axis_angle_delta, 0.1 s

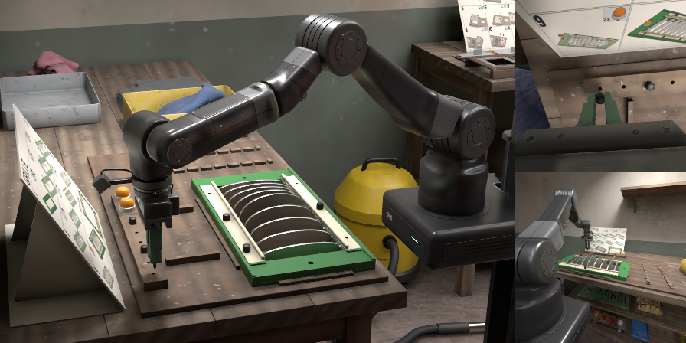R 753 179 930, 1 -1 -100, 0 -100 1, 13. Base. Camera 968 1551 1625, -26 -89 -36, -96 28 0

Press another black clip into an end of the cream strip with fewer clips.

position: -3.0 -0.3 1.4; gripper: 0.0
base: 0.0 0.0 0.0
